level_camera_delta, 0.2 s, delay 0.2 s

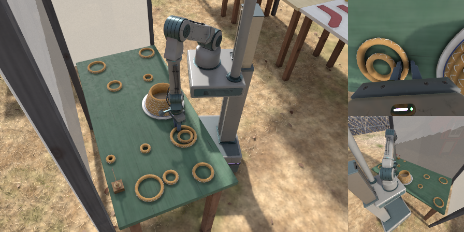R 14 1192 975, 4 100 -8, -49 9 87, 24. Base. Camera 1207, 0 75 66, 100 0 0

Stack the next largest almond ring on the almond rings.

R500500500500500500494 B500500500
